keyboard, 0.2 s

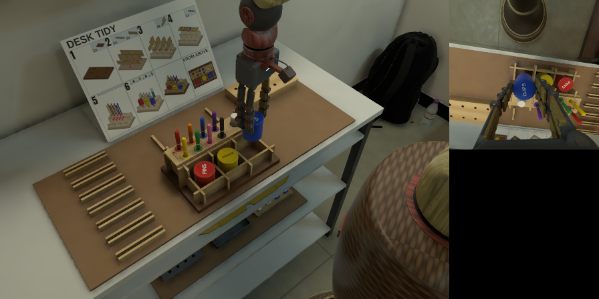R 65 647 701, 0 100 0, -67 0 -74, 52. Base. Camera 1604, -1 74 68, 100 1 0

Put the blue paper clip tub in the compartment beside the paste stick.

> a1 f12 x9
